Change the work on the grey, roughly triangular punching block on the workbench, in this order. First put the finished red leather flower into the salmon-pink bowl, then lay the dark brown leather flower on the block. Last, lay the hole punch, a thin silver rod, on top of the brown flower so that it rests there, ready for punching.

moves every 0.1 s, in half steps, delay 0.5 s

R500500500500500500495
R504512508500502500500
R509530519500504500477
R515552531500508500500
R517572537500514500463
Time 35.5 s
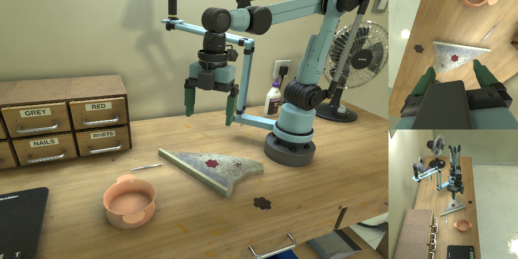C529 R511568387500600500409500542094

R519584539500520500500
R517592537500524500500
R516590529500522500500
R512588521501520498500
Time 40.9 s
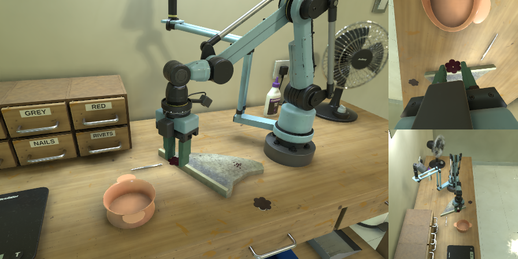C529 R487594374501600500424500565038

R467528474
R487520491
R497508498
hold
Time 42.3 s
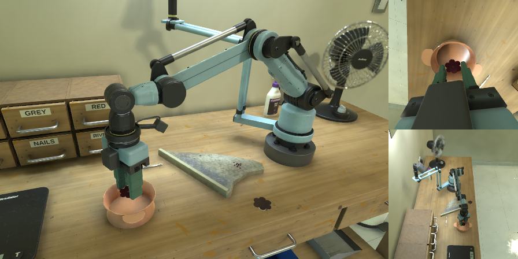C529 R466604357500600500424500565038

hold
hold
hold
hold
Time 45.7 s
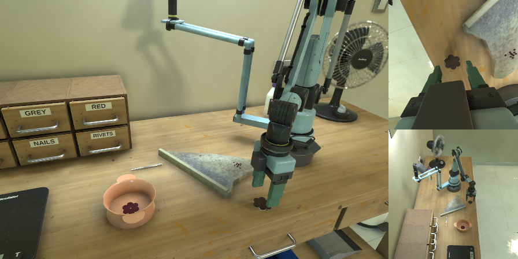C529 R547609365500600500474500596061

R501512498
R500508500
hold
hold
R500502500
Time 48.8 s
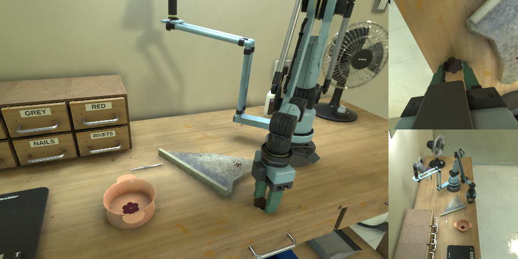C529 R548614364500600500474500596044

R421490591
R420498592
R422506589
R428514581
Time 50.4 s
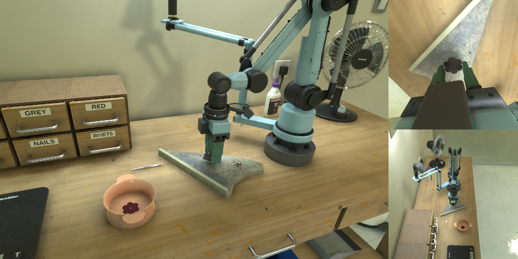C529 R517605399500600500474500596044

R500504500
hold
hold
hold
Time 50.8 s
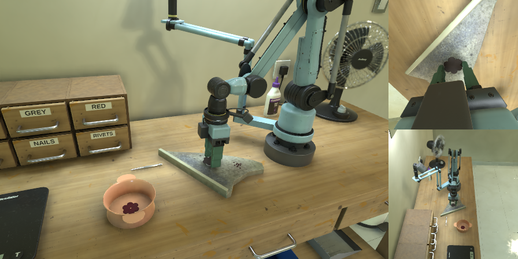C529 R517610399500600500474500596044

hold
hold
hold
hold
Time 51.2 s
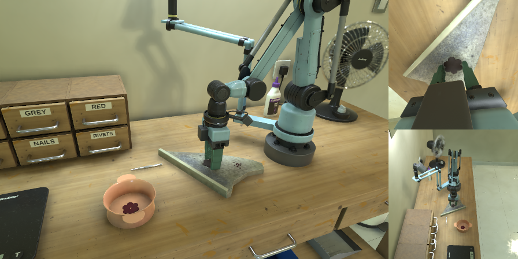C529 R517611399500600500474500596048

R490474500500500500497
R476452499500500500496
R444448499500498500500
R412458498500496500496
R391474497500494500496
R384488496500492500496
R384500496499492502496
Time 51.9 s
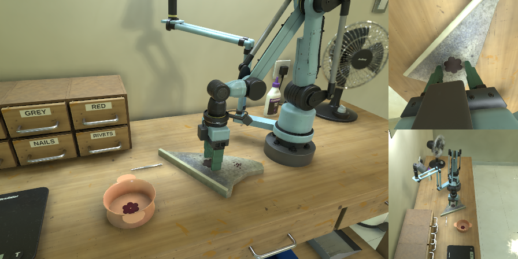C529 R514606399500600500474500596053

R384506496500494503496
R388518497500494503496
R400528498500494500496
R431538499500496500496
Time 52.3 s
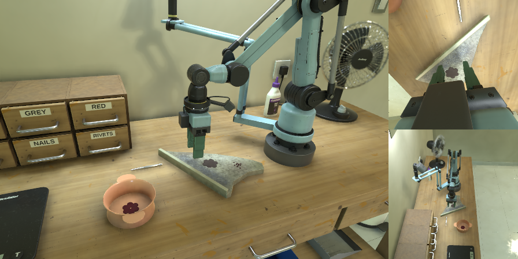C529 R498600399501600500471500596045

R467540498499498502496
R491528498500500503496
R498512499502500501495
R500502500500500500500
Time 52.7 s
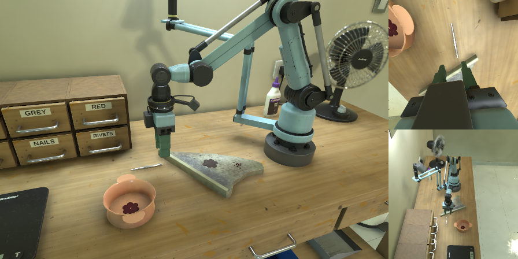C529 R475602398500600500466500594037

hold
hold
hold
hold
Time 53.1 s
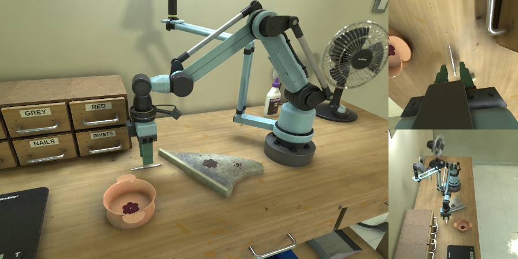C529 R468608398500600500465500594028

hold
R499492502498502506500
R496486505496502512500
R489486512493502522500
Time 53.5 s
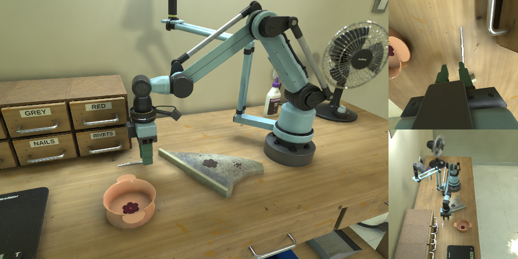C529 R468608398500600500465500594028

R480492520490504530500
R474498528487504535500
R474500528487504535500
R475502524488504536500
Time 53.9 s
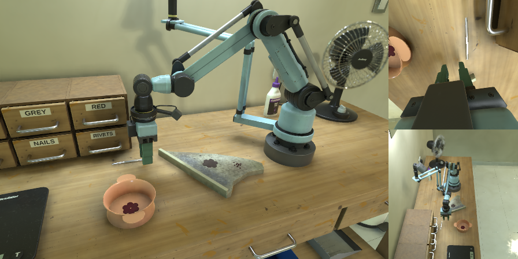C529 R468607398495600498466500594028

R479504519490504535500
R486506512491504528500
R491506506493504522500
R494504501497502515500
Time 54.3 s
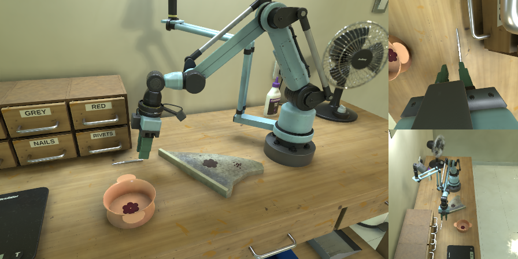C529 R463606403471595490468500595028

hold
hold
hold
R492516497
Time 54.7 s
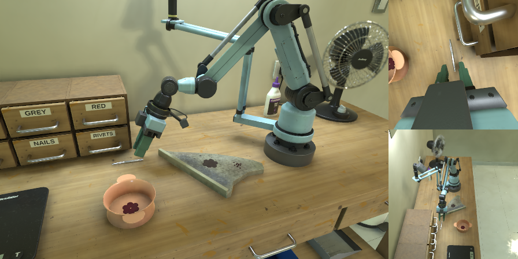C529 R460607405453587486471500596028

R485530494
R482532494
R488522496
R494512498
hold
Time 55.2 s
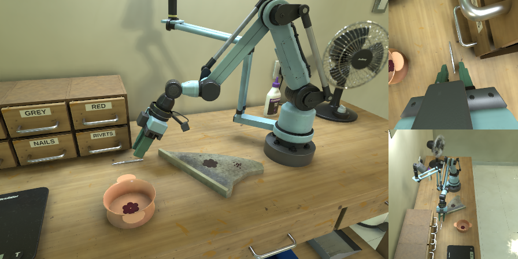C529 R459608405452586485471500596028

hold
hold
R500500500500500500493
hold
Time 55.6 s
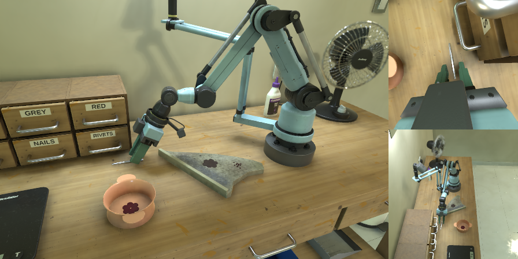C529 R457613404452586485471500596028

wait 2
R500500500500500500493
R500500500500500500493
R500500500500500500493
R500500500500500500495
R500500500500500500497
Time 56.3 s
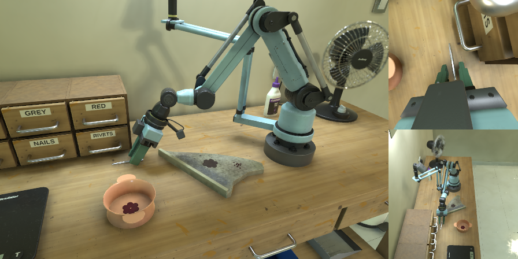C529 R456613404452586485471500596021

R500500500500500500497
hold
hold
R500500500500500500497
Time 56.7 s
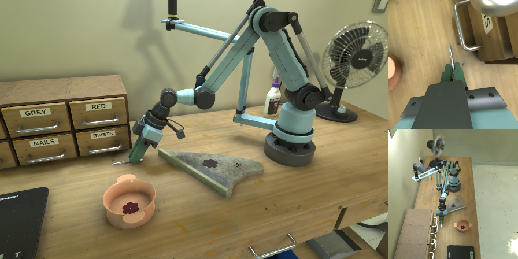C529 R456613404452586485471500596008

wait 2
R502474501500502500500
R507448500500504500500
R532434496500510500500
R560434492500516500500
R584452490500520500500
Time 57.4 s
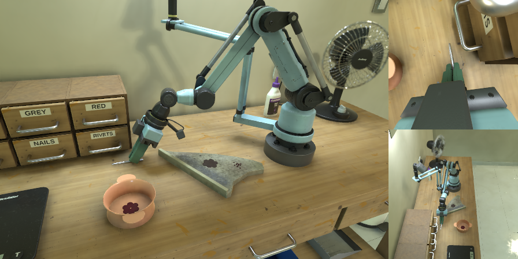C529 R456613404452586486471500596006

R600470489500524500500
R605488488500526500500
R608496488500526500500
R607500489500526500500
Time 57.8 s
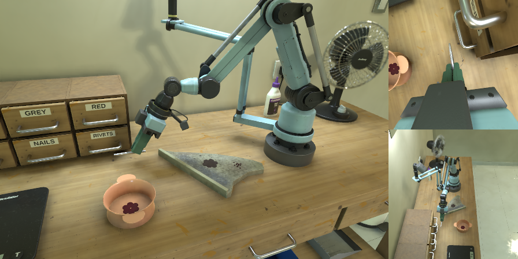C529 R462602404451587489477500597006

R607502489498526499500
R608502488498526499500
R608504488498524499500
R603508489500522500500
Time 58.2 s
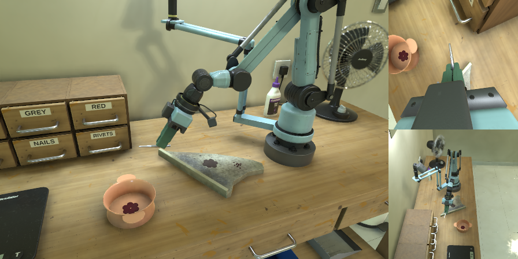C529 R483598402450586497494500600006

R593514489501520498500
R565520493501514498500
R535526496
R514520498498502499500
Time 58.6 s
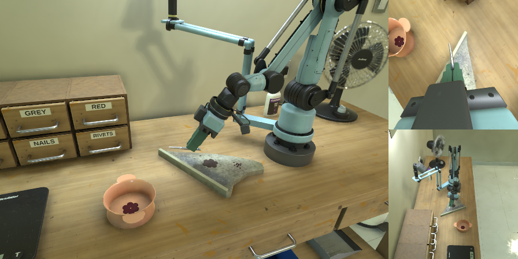C529 R505598399450586506512500599006

R504508498
hold
hold
hold
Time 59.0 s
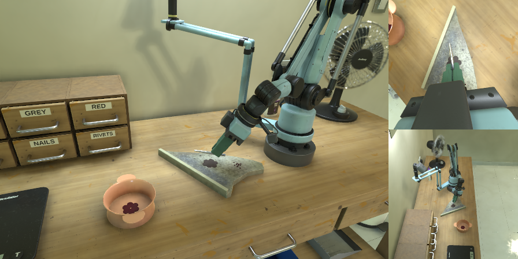C529 R519602398451586511522500598006

R500514500
R500528500
R500530500
R500520500500500500520
R501510498
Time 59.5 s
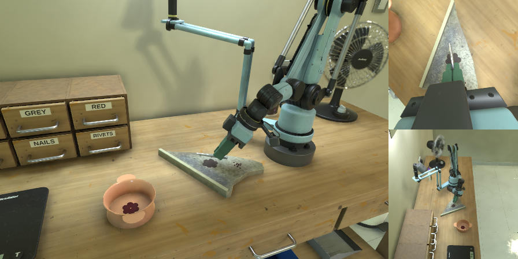C529 R520603398451587511522500598006

R501504498
hold
hold
hold
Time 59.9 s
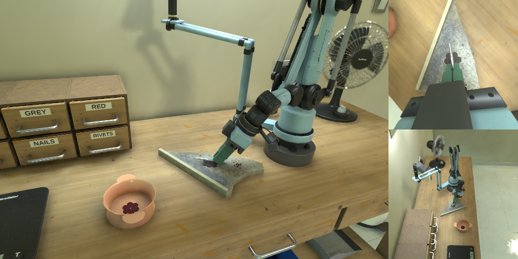C529 R520608398451586511522500598006

hold
hold
R498480499500500500503
R498458499500500500530
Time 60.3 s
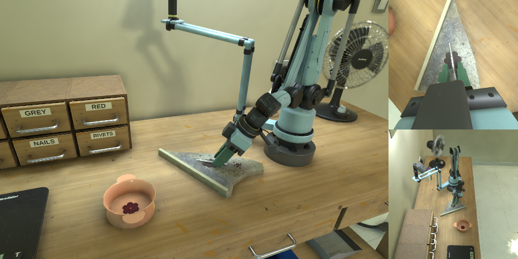C529 R520608398451587511522500598026

R499442502
R499436502
R500428500500500500540
R500420500500500500538
R502424501
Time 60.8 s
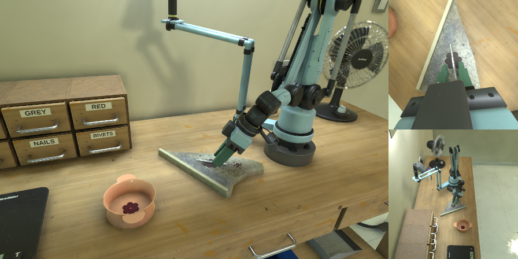C529 R520603398451587511522500598026

R502438501
R500458500
R498480499
hold
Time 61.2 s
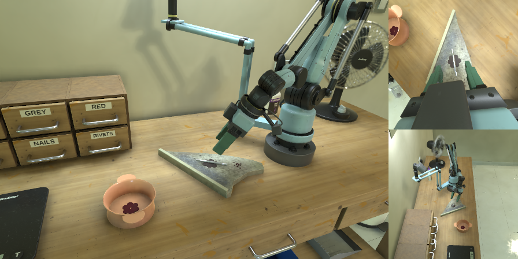C529 R520590398452587511522500597070

hold
hold
hold
hold
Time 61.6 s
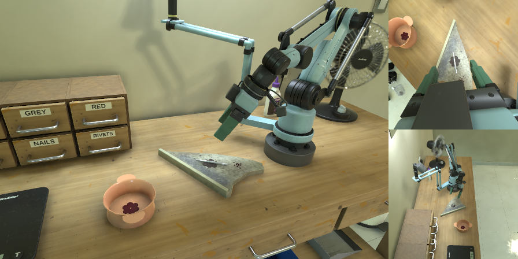C529 R520581398452587511522500597080

hold
hold
hold
hold
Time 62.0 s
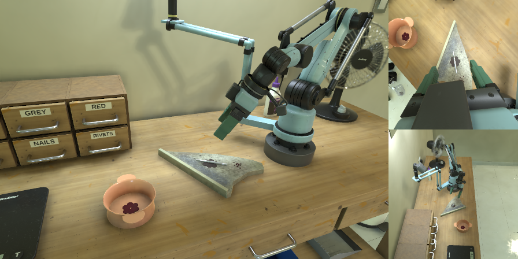C529 R520581398451587511522500598080

hold
hold
hold
hold
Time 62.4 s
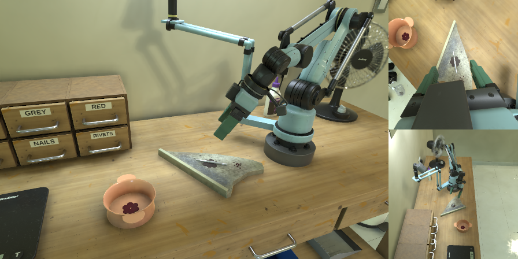C529 R520581398451587511522500598080

done
